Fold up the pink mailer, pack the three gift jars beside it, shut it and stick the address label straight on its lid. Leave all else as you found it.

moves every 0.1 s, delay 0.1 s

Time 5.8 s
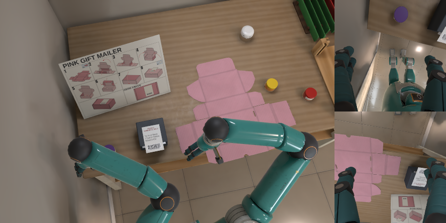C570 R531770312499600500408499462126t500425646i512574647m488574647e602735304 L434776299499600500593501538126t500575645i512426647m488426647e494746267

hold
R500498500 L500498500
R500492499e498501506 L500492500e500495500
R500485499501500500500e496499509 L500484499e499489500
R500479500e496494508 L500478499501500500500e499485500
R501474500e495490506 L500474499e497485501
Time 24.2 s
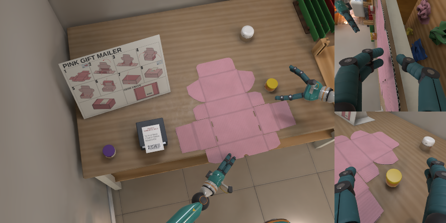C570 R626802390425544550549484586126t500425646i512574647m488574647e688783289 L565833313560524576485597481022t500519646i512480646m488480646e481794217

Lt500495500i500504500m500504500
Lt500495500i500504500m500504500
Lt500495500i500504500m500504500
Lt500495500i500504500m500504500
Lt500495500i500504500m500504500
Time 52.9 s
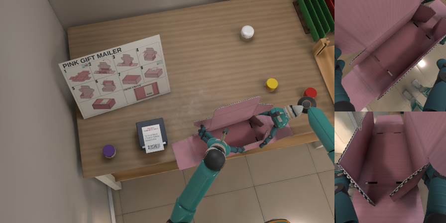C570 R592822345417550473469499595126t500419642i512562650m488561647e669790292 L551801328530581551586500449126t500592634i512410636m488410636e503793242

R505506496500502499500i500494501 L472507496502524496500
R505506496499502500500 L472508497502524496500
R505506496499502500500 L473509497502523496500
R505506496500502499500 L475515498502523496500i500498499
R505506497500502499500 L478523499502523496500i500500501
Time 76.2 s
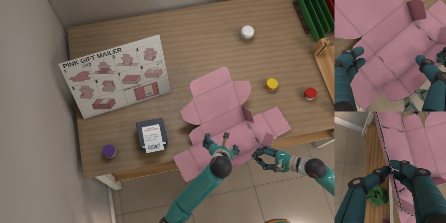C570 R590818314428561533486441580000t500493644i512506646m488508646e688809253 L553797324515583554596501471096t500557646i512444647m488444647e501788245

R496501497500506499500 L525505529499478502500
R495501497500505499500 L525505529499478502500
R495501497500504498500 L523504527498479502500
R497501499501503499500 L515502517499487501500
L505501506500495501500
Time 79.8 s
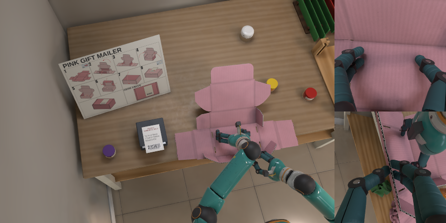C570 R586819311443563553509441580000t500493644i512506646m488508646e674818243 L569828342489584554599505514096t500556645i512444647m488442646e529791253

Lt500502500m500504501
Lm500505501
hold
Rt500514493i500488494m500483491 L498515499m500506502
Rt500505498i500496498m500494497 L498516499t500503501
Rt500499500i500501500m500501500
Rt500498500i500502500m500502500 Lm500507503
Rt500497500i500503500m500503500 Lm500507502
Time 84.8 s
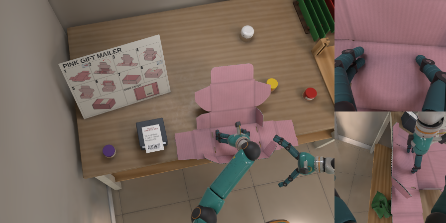C570 R607808307414548515484446582126t500398626i512601630m488602629e707797246 L568828342488583554599505514096t500557646i512444647m488443647e529791253

R515501506498495502500
R514501508497497502500
R512502509495500502500 Lm500513502
R510504511495502501500
R508505512495504500500 Lt500500499
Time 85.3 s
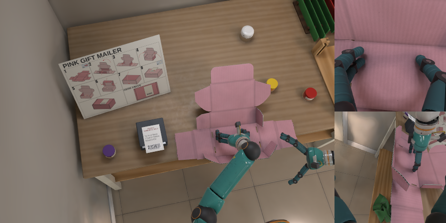C570 R615808309411545505479449584126t500398626i512601630m488602629e709795246 L568828342488584554599505514096t500557646i512444647m488444647e529791253

R507505513494506500500
R506505513494507500500
R505505512494507500500
R502503508496505500500 Lt500500501
Lm500513501
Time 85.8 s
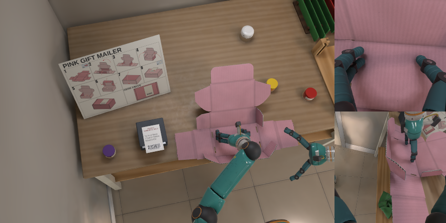C570 R619810315411545510489458590126t500398626i512601630m488602629e709795247 L568828342487583554599506514097t500558645i512444647m488443647e529791253

hold
hold
Lt500499501
R500502502
R500503503 Lm500513502
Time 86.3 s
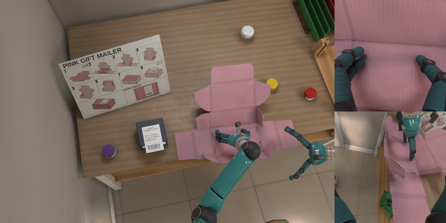C570 R619810315411545511490459591126t500398626i512601630m488602629e709795246 L568828342488584554599505514097t500558645i512444647m488444646e529791253

Lt500499501
hold
Lm500514502
Lt500499501
R500501503
R502503507497503500500
R504505511495506500500
R505505513494508500500 Lt500498501
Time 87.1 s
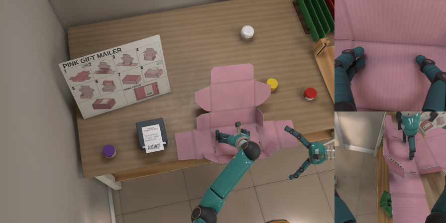C570 R619811316412545512492460591126t500398626i512601630m488602629e709795247 L568828342488584554599505514097t500557646i512444647m488443646e529791253

R505505513494508500500
R505505513494508500500 Lm500515502
R505505514494508500500
R505505513494508500500
R505505513494507500500
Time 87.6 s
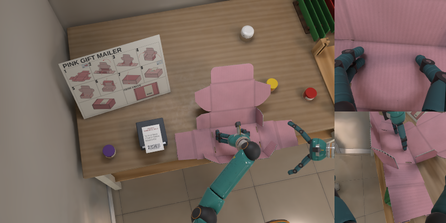C570 R622813323414547520506471595126t500398626i512601630m488602629e709795247 L568828342488583554599505514096t500557646i512444647m488443646e529791253

R505505513494507500500
R505505513494508500500
R505506513494508500500
R505505513494508499500 Lm500516502
R505505513494508499500
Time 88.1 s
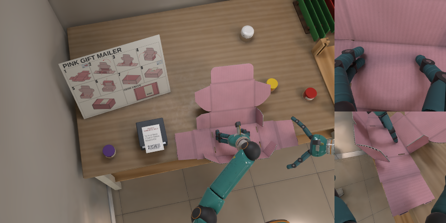C570 R625815329417549526520481596126t500398626i512601630m488602629e709794249 L568828342488583554599505514096t500557646i512444647m488443646e529791253

R505505513494507500500
R504505513494507500500
R503505512494507500500 Lt500498500
R502506511495505500500
R500507510496503500500
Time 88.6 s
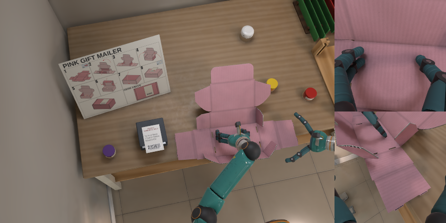C570 R627817335421552532533492594126t500398626i512601630m488602629e709793251 L568828342488584554599505514096t500557646i512444647m488444647e529791253

R497507508498502500500
R495506507498501500500
R495506506
R495506505 Lm500516502
R495506504499499500500
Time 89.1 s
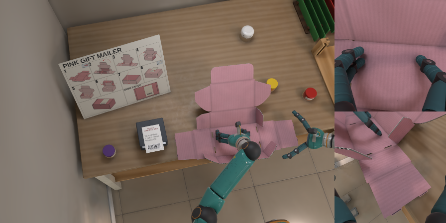C570 R626820338422553532536496593126t500398626i512601630m488602629e707794255 L568828342488583554599505514097t500557645i512444647m488443647e529791253

R495505504 Lm500517502
R495505505499499500500 Lt500497501
R495505505
R495506504499499501500
R495506504
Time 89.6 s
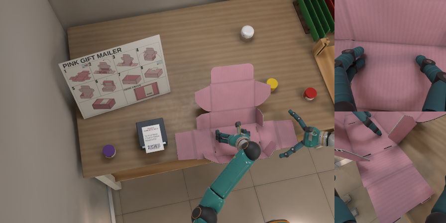C570 R623823340421554530534497594126t500398626i512601630m488602629e704795257 L568828342488583554599505514097t500558645i512444647m488444647e529791253

R495505504500499500500
R495505505500499500500 Lt500497502
R495506505499499500500
R495506504499498500500
R495506504 Lt500497501
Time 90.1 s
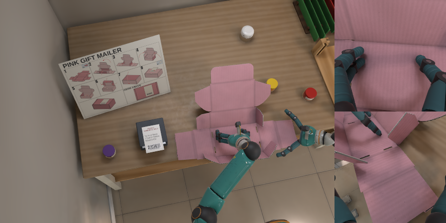C570 R620825341420553528533498595126t500398626i512601630m488602629e701797259 L568828342488583554599505514096t500557646i512444647m488444647e529791253

R495506505499499500500
R495505505
R495505504499499500500 Lm500518501
R497504503 Lt500497500
hold
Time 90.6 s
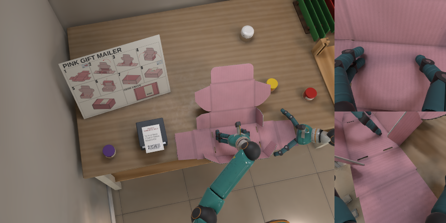C570 R618827343419553526530499595126t500398626i512601630m488602629e699798262 L568828342488583554599505514096t500557646i512444647m488444647e529791253

hold
hold
R488503492500502502500
R476505484501504503500 Lt500496501
R472503491501503503500
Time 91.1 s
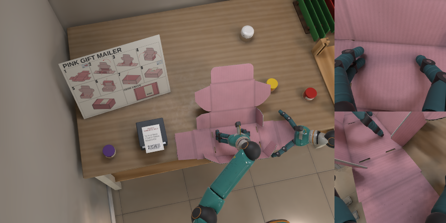C570 R614828340419552527532500595126t500398626i512601630m488602629e698799261 L568828342488584554599505514097t500558645i512444647m488444646e529791253

R474499506500500501500
R479497517499495500500
R483496522497490500500
R482497519496485501500
R479499513495481501500 Lt500495501
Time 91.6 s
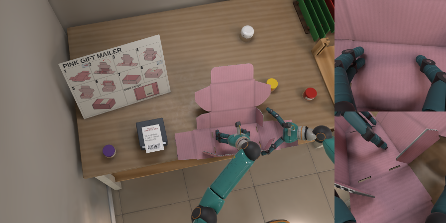C570 R602826345416551519523502597126t500398625i512601630m488602629e690800268 L568828342488583554599505514097t500558645i512444647m488444646e529791253

R478500508496480500500
R479500506497481500500
R485500505497489500500
hold
hold
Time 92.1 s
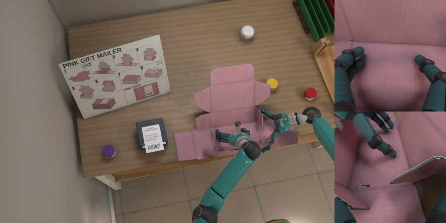C570 R595827346414550490492507599126t500398625i512601629m488602629e676795285 L568828343487583554599505515095t500556646i512444647m488444646e529791253

R494499503499501499500i500502499
L500518497t500497501
Ri500501499
R495498502499501500500i500499501m500492505
R497496500500500500500m500487508
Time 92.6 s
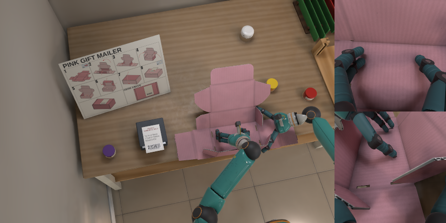C570 R594827346414550490492506599126t500398625i512604627m488602629e676795285 L568828343487583554599505515095t500556646i512444647m488444646e529791253

R499495499502499500500i500499501m500487508
R502495498502498499500m500488508
R504496497502497499500m500489508 Lt500498501
R505496497503497500500m500488508 Lt500498501
R505497496503498500500m500487507 Lt500498500
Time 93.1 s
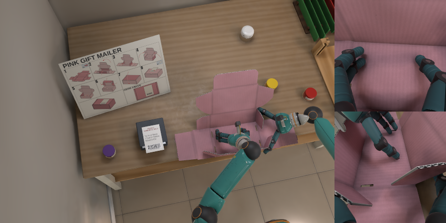C570 R595824344414550489488502599126t500398625i512604628m488584641e678795284 L568828343487583554599505515095t500557646i512444647m488445646e529791253

R503498495502498500500m500493503
R500500494t500506505i500495504m500496502 Lm500516502
R499501493t500512509i500490507m500492503
R498501494t500518512i500486510m500484505
Rt500514509i500489508m500482506
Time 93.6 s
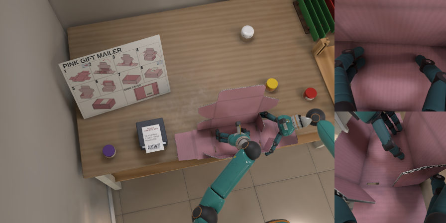C570 R597823341414551489486499599126t500404630i512597633m488579643e681795282 L568828343487583554599505515095t500557645i512444647m488444646e529791253

R498502499t500513508i500488507m500480507
Rt500515508i500483507m500478506
Rt500514508i500485506m500479505
Ri500489504m500477504
Rt500513506i500489504m500473502 L499518497t500499501
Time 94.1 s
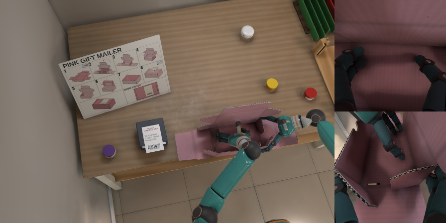C570 R597823341414551489487499599126t500421641i512576644m488569647e681795282 L568828343487583554599505515095t500556645i512444647m488444647e529791253

Rt500513506i500490504m500471502
Rt500514506i500490504m500470501
R500501501500500500500t500515506i500490504m500467501
Rt500514506i500490504
Lm500516502
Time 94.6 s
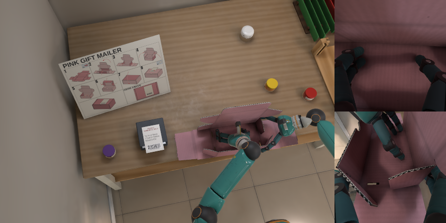C570 R597823341414550489486499599126t500420642i512569647m488566646e681795282 L568828343488583554599505515095t500557646i512444647m488444647e529791253

Rt500515506i500490503
Rt500511504i500493502m500478502 Lt500504501i500495500m500510503
Rt500503501i500498500m500494501 Lt500516500i500486500m500504504
Rt500499500i500502500m500501500 Lt500523497i500483499m500488503
Rt500498500i500503500m500502500 Lt500531490i500475492m500474496
Rt500497499i500503500m500503500 Lt500526487i500477489m500467489
Rt500498499i500503500m500504501 Lt500515491m500470485
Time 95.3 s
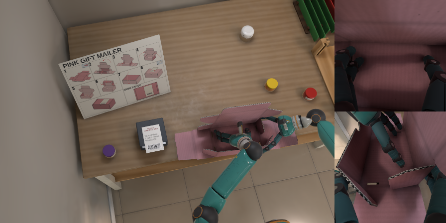C570 R597823341414550489486499599126t500417641i512571647m488568646e681795282 L570828342487583554599507513126t500577644i512426645m488435649e530791253

Rt500498499i500506498m500511498 Lt500509494i500491494m500477485
Rt500501500i500506497m500508498 Lt500504497m500480486
R500501501t500504502i500505497 Lt500502498m500483487
Rt500506503i500503498 Lt500498500m500495496
Rt500507503 Lt500496502m500506503
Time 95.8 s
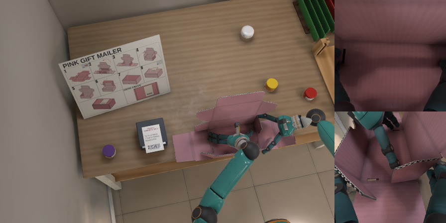C570 R597823341414551489486499599126t500413639i512580643m488578644e681795282 L568831342488584553599504515126t500596631i512410636m488402631e529792252

Rt500507503i500499500 Lt500494503m500506504
Rt500507503i500498501 Lt500494504m500506504
Rt500507504i500494503m500496502 Lt500493505
Rt500513506i500488505m500490504 Lt500495503i500506503m500505502
Rt500521508i500481507m500483506 Lt500488508i500513507m500511506
